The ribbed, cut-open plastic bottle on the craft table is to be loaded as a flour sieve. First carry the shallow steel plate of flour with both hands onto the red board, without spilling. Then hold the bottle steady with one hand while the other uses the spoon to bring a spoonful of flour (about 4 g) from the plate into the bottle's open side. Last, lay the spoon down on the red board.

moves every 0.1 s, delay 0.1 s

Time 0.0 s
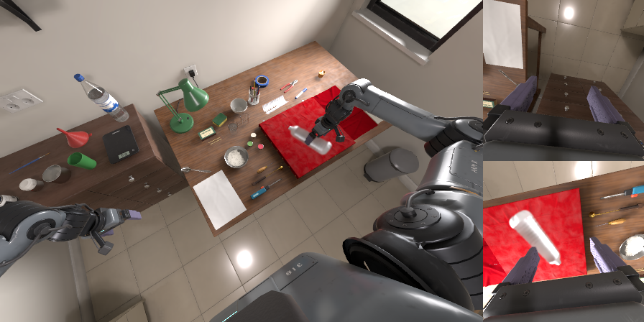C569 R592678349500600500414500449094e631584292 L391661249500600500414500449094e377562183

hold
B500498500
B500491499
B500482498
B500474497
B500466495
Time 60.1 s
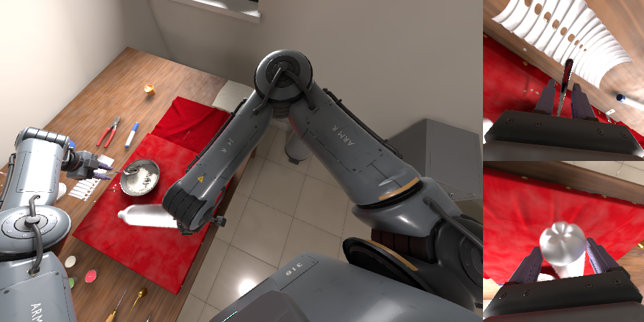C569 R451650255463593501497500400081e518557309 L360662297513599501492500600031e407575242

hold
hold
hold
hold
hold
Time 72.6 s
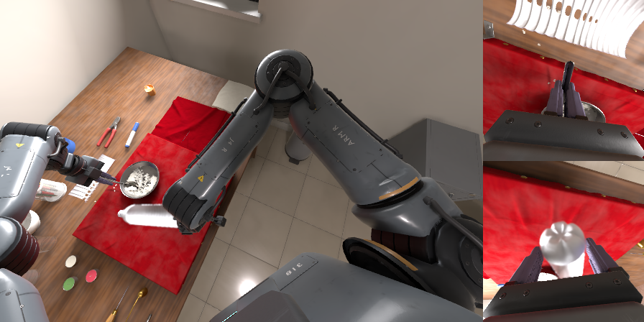C569 R451649255463593501497499400079e519557309 L368658289514599492527504596010e401568237

hold
hold
hold
hold
hold
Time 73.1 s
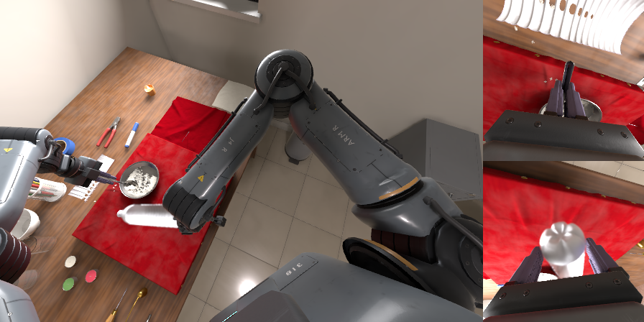C569 R451649255463593500497499400079e519557309 L369658289518598496527499596010e398568234

L501494500501501500500
L503486500502502500500
L505475500503504501500e483475480
L509468500505506502500e480468471
L516468497508509502500e477471461
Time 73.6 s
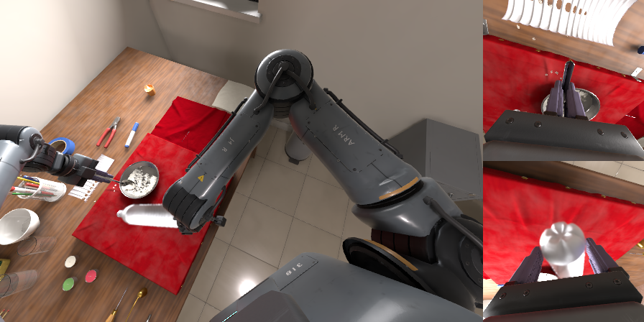C569 R451649255463593500497499400079e519557309 L370650290516599499531496595010e393562228

L522473495510511503500
L526479494511512504500
L530484493512513504500
L532488492512513504500
L532490490512513504500
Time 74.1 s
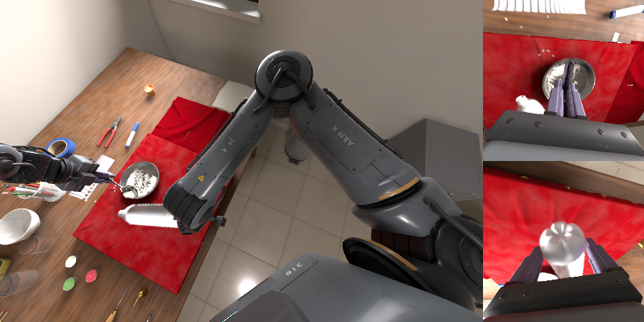C569 R451650255462593501497500400079e519557309 L383638287510598517552481583010e382552206

L532492489512513504500
L531495489512512503500
L524495490514510503500
L516494491516506503500
L508492492517503502500
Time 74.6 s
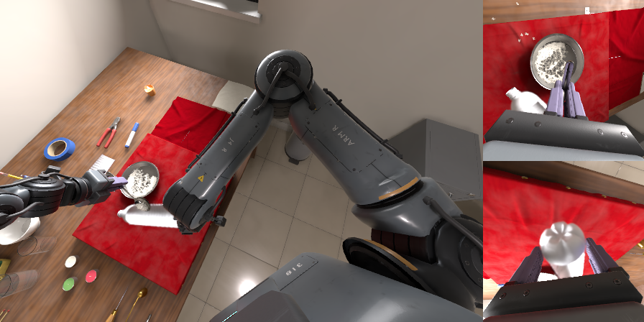C569 R451650255463593501497500400079e519557309 L398634281508592539570467564010e377554186

L503491493518501501500
L501490493518500500500
L501491492518500501500
L501491492519500501500
L501492491519500501500
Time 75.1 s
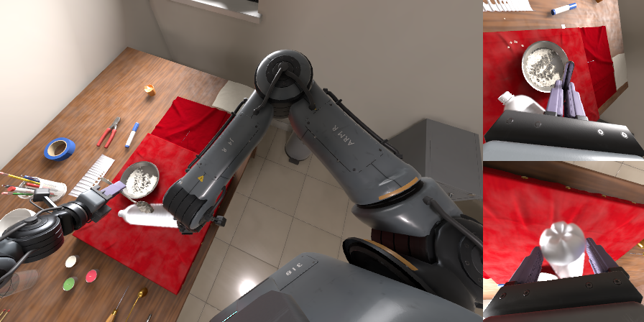C569 R451650255463593501497500400079e519557309 L400629277506574567572450549010e378562161

L500492490518501501500
L500493489518501501500
L501493489518500501500
L502494488519500501500
L501494487519500501500
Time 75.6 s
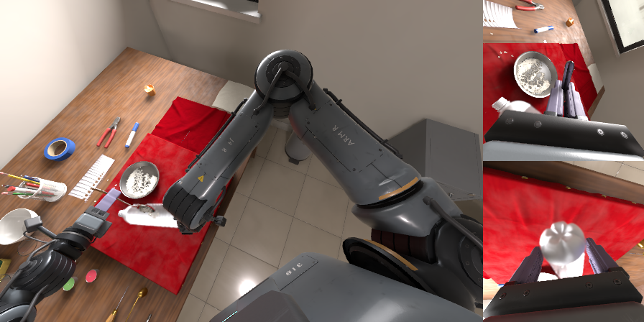C569 R451650255463593501497500400079e519557309 L400625271505547588573438529010e385567140

L500494487519500501500
L500494487519500501500
L500495487519500501500
L501496487518500501500
L501497486518500501500
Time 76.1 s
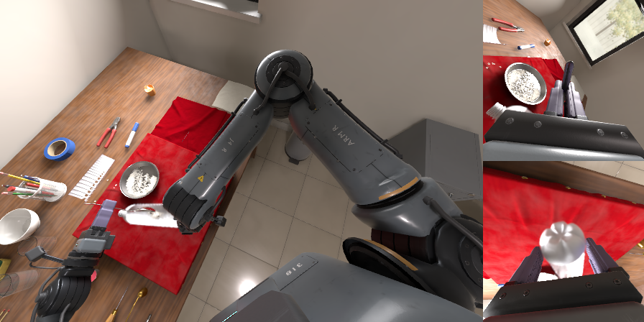C569 R451650255463593501497500400080e519557309 L401622264505514599574433506010e389569133

L501498486519499501500
L500498486518499501500
L500498489514500501500e494513516
L501498493509500501500
L501499496505500500500
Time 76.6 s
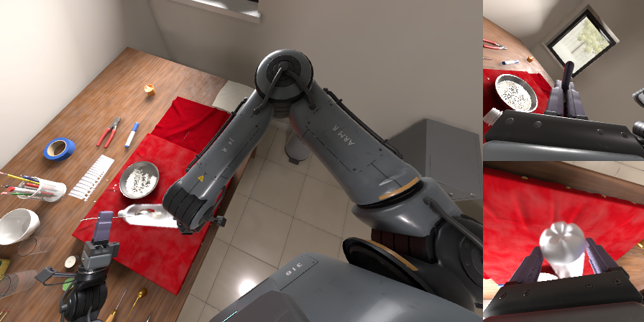C569 R451649255463593501497500400080e519557309 L401621256504485599576436487010e385573142

hold
hold
hold
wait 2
L500500503497500500500
L499499506494500499500
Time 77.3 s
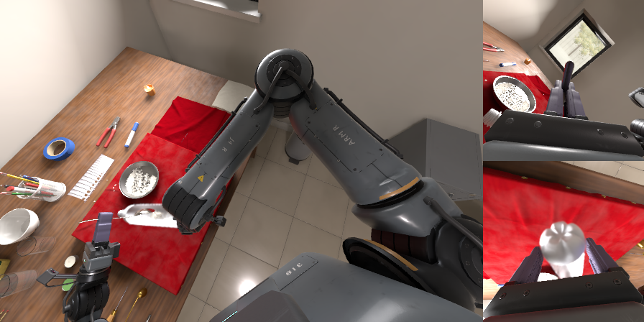C569 R451649255463593501497500400079e519557309 L401621256504483598576436486010e384575143

L499498510489500499500
L499498513485500499500
L499499513482500499500
L499500513482500499500
L499500514482500499500
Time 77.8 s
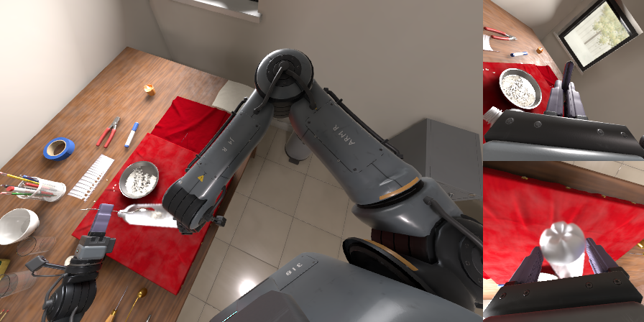C569 R451649255463593501497500400079e519557309 L401620262504508600575434502010e388569135

L499500514482501498500
L499500513482501498500
L499501513482500498500
L498503517482501498500
L494505521483502496500
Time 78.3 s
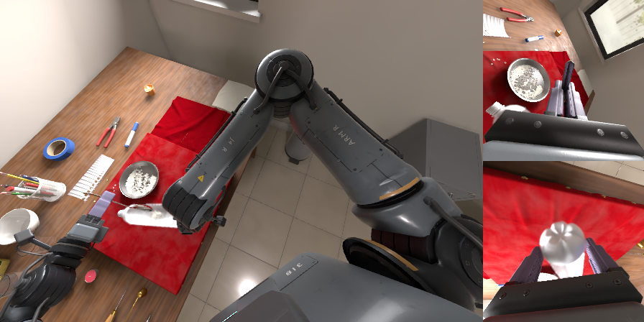C569 R451649255463593501497500400079e519557309 L400620270506539592573435523010e388567134

L489507529485503492500
L485510537488504489500
L483514541492504487500
L483517542494504487500
L485521540495504489500
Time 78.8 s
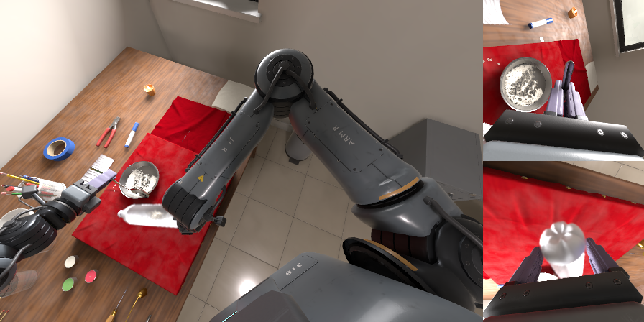C569 R451649255463593501497500400079e519557309 L393626289521556580562429534010e379568157

L486524539496504490500
L485527538496503491500
L486528536496502492500
L489528529497502494500
L491528520498501496500
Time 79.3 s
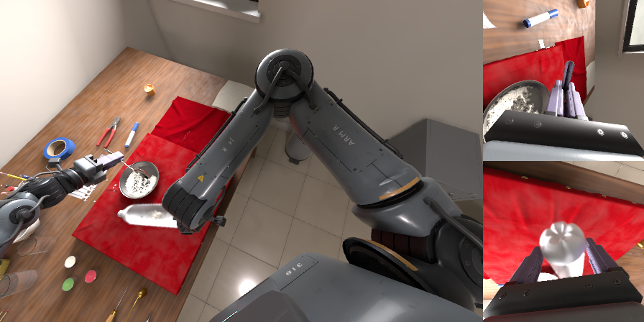C569 R451649255463593501497500400080e519557309 L386639310537557573551422536010e377574185

L494522512499500497500
L497515506
L498507502500500500500
hold
hold
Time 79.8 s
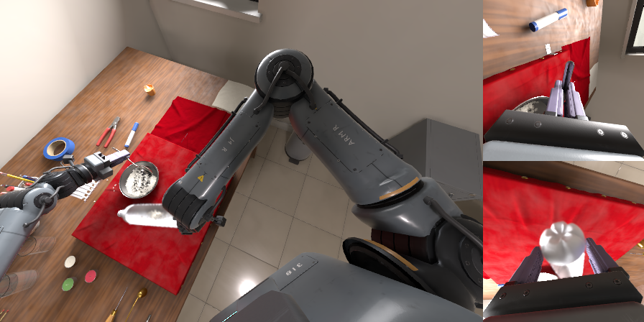C569 R451649255463593501497500400079e519557309 L383648315539557572549421536010e380580196

hold
L500509500e501500504
L500517500
L501516500
L501511499
L501505497
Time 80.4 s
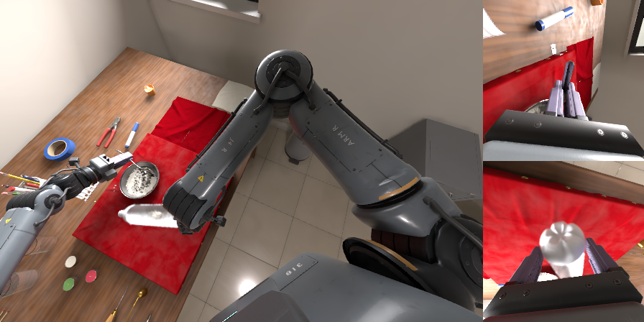C569 R451650255463593501497500400079e519557309 L383654315539557572549421536010e381582197

L501502493500500501500
L498497488502500504500
L494494483503498507500
L488496475502491505500
L485498470501485502500
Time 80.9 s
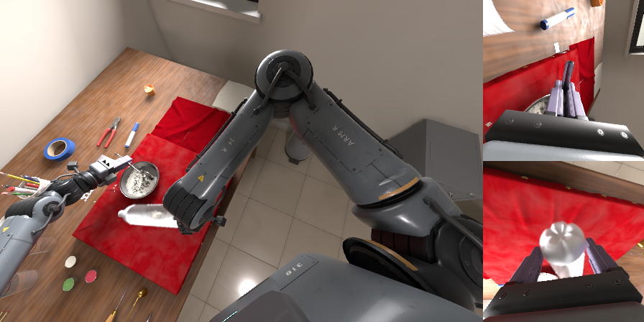C569 R451650255463593501497499400079e519557309 L383654310535557574552422535010e379581191

L487499473501485501500
L491500479501487501500
L492500482500489501500
L492501481500489500500
L490504479499488497500
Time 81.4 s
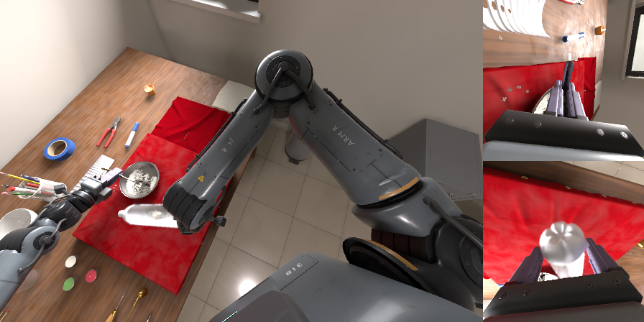C569 R451650255463593501497499400080e519557309 L376653297514557581543423547010e378580173

L489508478498487493500
L488510477498487491500
L489510478498487492500
L494506483496491496500
L499502489494496500500
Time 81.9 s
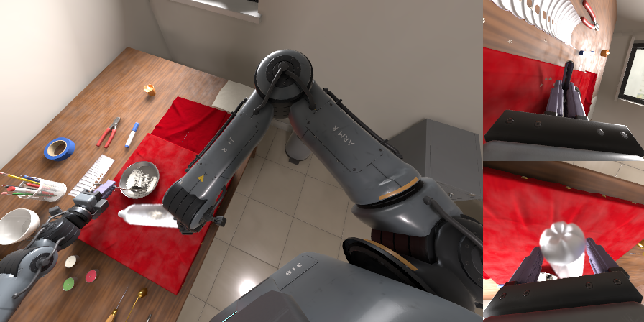C569 R451650255463593501497500400079e519557309 L370657285501559581520421557010e379579163

L500501494489498501500
L501503497484497499500
L500503498481496498500
L499503498481496498500
L500503497481496499500e496492531
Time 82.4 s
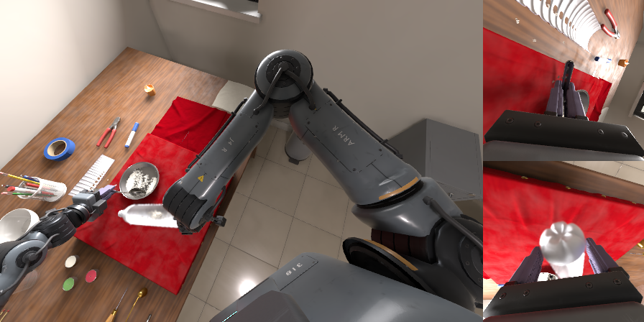C569 R451650255463593501497500400079e519557309 L370658281497576565514436575010e378576166

L500502497481496499500
L500501496481496499500
L500502495481495499500
L500502495481495499500
L500502495481496498500
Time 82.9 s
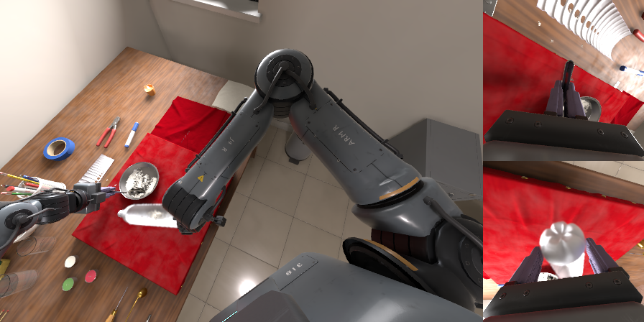C569 R451649255463593501497500400079e519557309 L370659279494594535506466594010e377573184

L501502496482496497500
L501502495482496498500
L501501495481496498500e515491547
L502501495481496498500e519487550
L501500497481496498500e526488554
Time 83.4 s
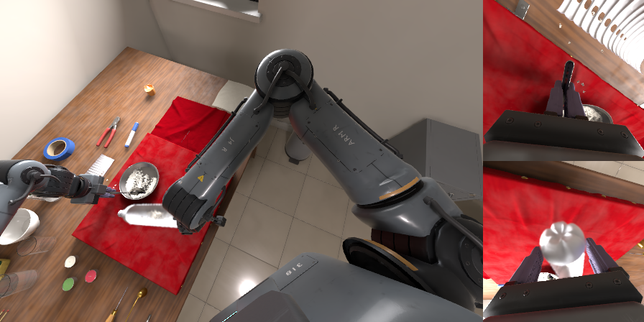C569 R451649255463593501497500400079e519557309 L370660276497600500498500600010e382570207

L499500499484497497500e529490552
L498497505497502498500
Re500500501 L498496510509506500500e490487484
L497497511515507500500e483488471
L497497516516507499500
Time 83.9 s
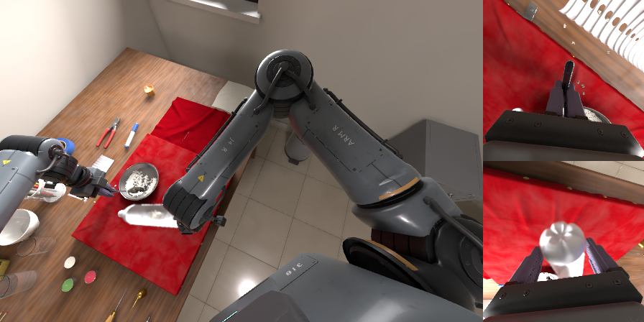C569 R451650255463593501497500400079e519557309 L370659278499599486499514599010e389564222

L496497521516508499500
L496497524516508500500
L496496525517507500500
L495497525517507500500
L495497526516508500500
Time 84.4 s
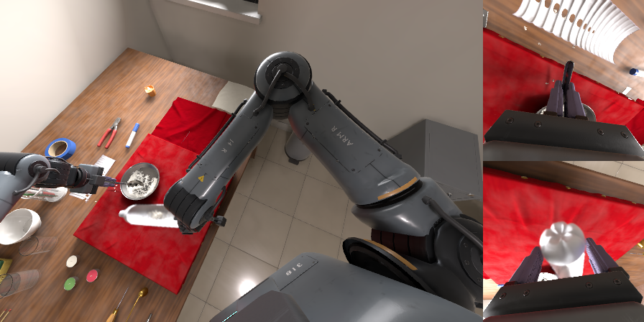C569 R451651255463593501497499400080e519558309 L368659289500599516513484598010e383564210

L495497526516508500500
L495496525516507500500
L496496523516507500500
L497497522516508500500
L497497520517508499500
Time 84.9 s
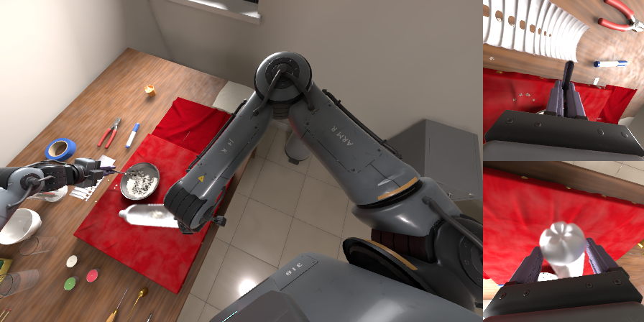C569 R451651255463593501497500400080e519558309 L365657303504590544526456586010e381568204

L498497516516507499500
L499497512515507500500
L500498507510504500500
hold
hold
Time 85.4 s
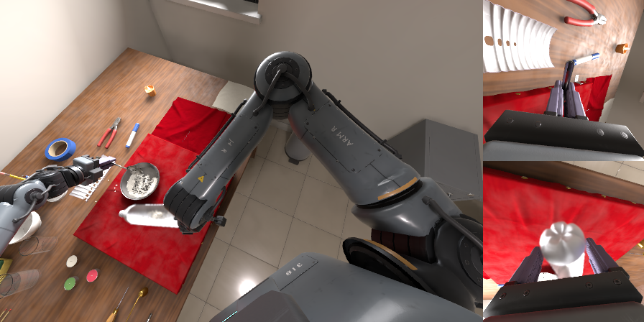C569 R451651255463593501497500400080e519558309 L364656311512575565536436568010e380574199

hold
hold
hold
L501500502507503501500
L502499503514506501500
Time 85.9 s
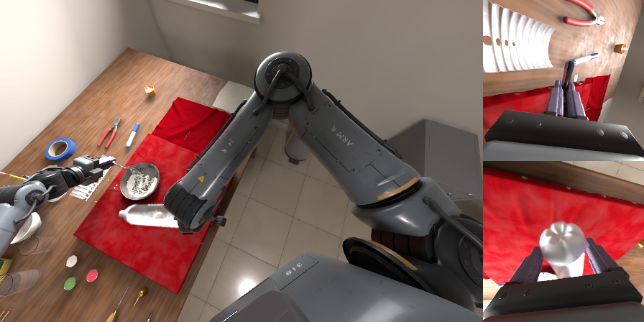C569 R451651255463593501497500400080e519558309 L364656311512575566535435567010e380574198

L502500501516506501500
L502499501516505501500
L500498499511504501500
L497500495
L494503489500500499500
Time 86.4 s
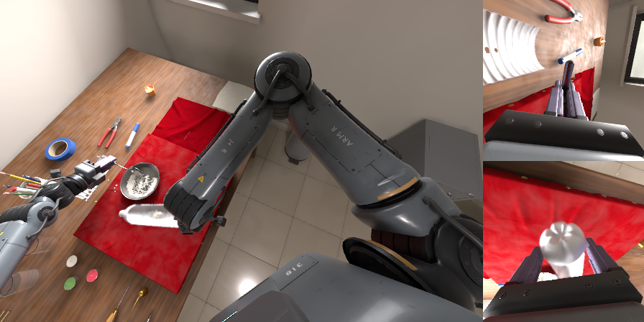C569 R451651255463593501497500400080e518558309 L365655312518556581542422546010e379581191

L495506484498499496500
L498506481498502496500
L502504482499505497500
L503503483500507498500
L505503484499508499500
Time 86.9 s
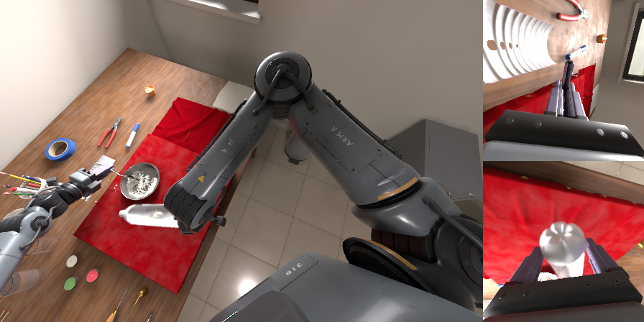C569 R451651255463593501497500400079e519558309 L364657304523556579539420546010e379581187

L511503482498507499500
L516503481497505500500
L511503483496502501500
L503501489495500503500
L498501494490498505500
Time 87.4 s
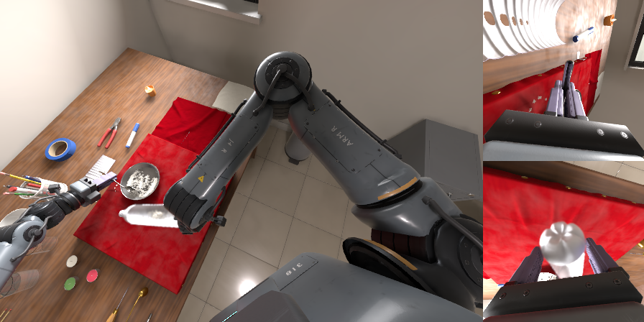C569 R451651255463593501497500400079e519558309 L369658294531559574542421545010e378579181

L498503498485497507500
L499503499483496507500
L498503498482496506500
L498503497482496506500e502482526
L498502497483496507500
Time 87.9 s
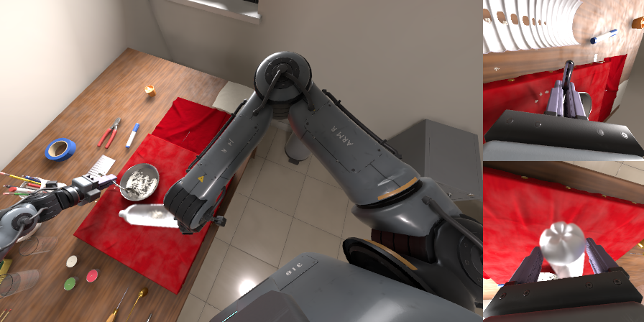C569 R451651255463593501497500400079e519558309 L368660292520580557547441566010e377572187

L498501497483495508500
L499502496482495507500
L499502496482496507500
L498502496482496507500
L498502495482496506500
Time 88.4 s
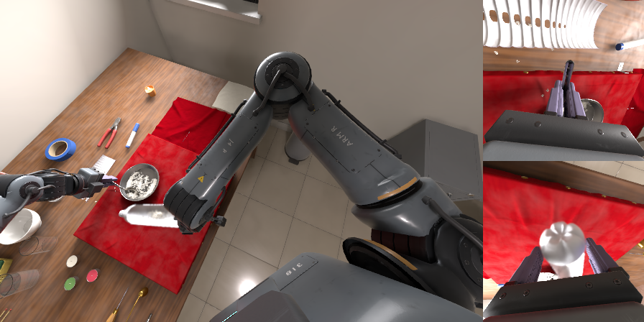C569 R451651255463593501497500400079e518558309 L367661290504596529546473584010e380565203

L498502495483496506500
L499501495483496507500
L499500495482496507500
L499500497482496505500
L500500499484496503500
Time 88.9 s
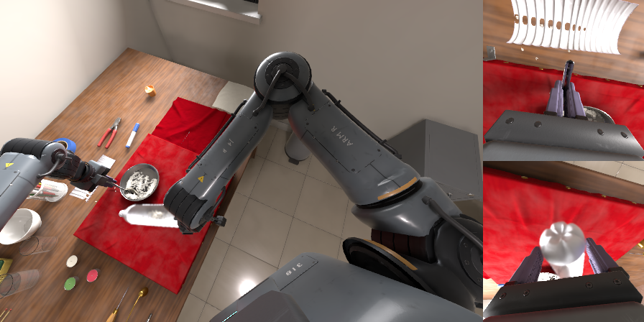C569 R451651255463593501497500400079e518558309 L366661287491599496541507591010e391563225

L502498500492495499500
L504497499501494494500
L502496497506494490500
L502495500508494488500
L504497504509497488500
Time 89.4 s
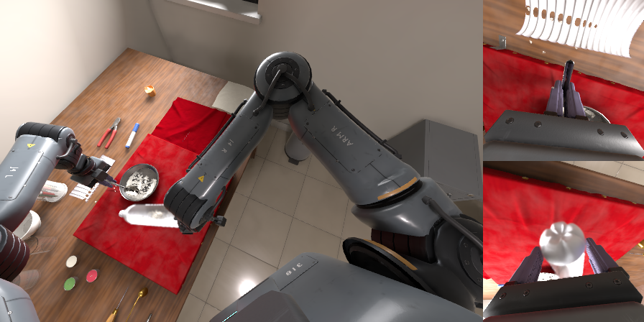C569 R451651255463593501497500400080e519558309 L367660287498599486533514593010e398566234

L504498505509500490500
L502499503506500495500
L500499501502500498500
L500500501
hold
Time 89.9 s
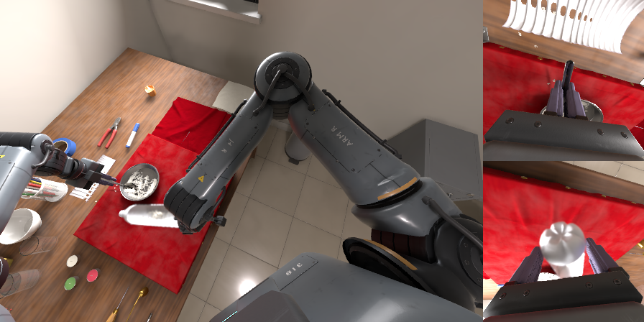C569 R451651255463593501497500400080e519558309 L368659288512599497531499595010e393566228

hold
hold
hold
L500499500
L502494500501501500500
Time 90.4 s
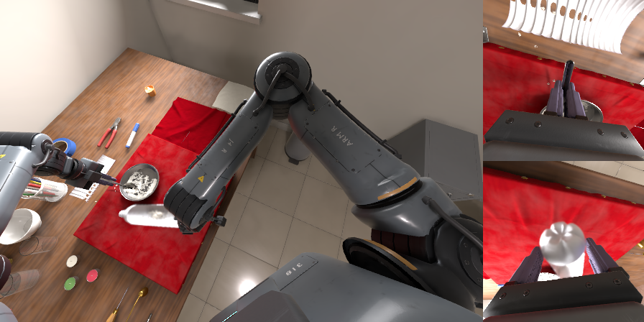C569 R451651255463593501497500400079e519558309 L368659288512599497531499595010e393566228

L503486500502502501500
L505476500504503501500
L509469500505505502500
L516469498507508503500
L522473497510510503500
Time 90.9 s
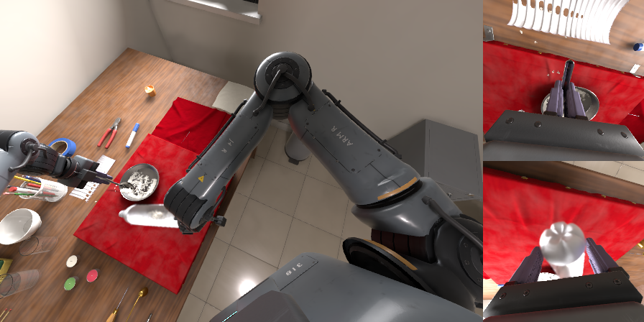C569 R451651255463593501497500400079e519558309 L370649288509600502536495593010e388560220

L527478495512512503500
L530483493512512504500e487491461
L533488492512512504500
L534490492512513504500
L533493491512513504500
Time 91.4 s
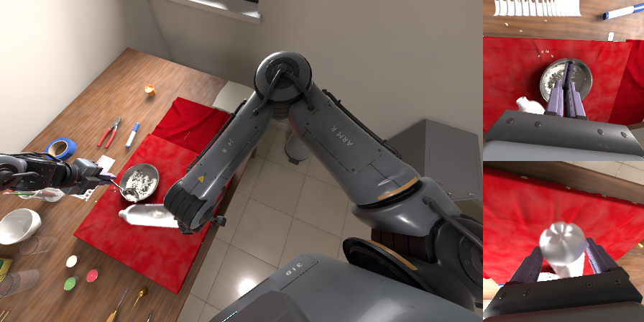C569 R451651255463593501497500400080e519558309 L385638285504597522556480580010e380554198

L531495490513511503500
L523495490515508503500
L514493492517505502500
L507491493517503501500
L502490494518501501500
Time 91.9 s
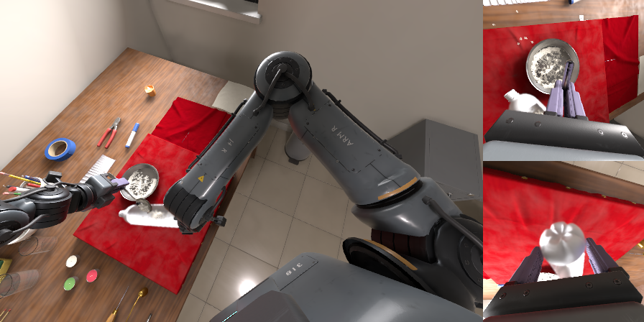C569 R451651255463593501497500400080e519558309 L399634281503588547570465562010e377558178

L500491494518500501500
L501491492518500501500
L501491491518500501500
L501492490518500501500
L501492490518500501500
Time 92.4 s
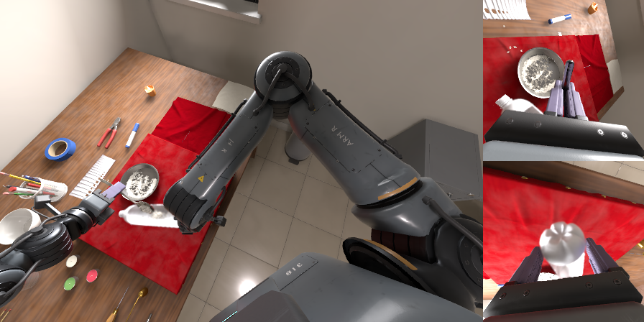C569 R451651255463593501497500400079e519558309 L400629277501568574572448546010e380565154

L501493489519500501500
L500493489519500501500
L501493488519500501500
L500493488518500501500
L500494487518500501500
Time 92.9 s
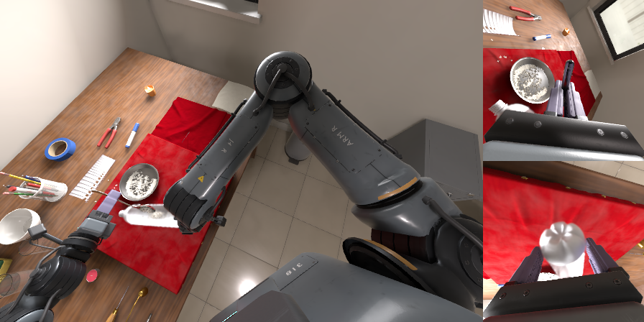C569 R451651255463593501497500400079e519558309 L400625270500539592573437526010e386568138

L500495487519500501500
L500495487519500501500
L501496487519500501500
L501497486519500502500
L501497486518500502500
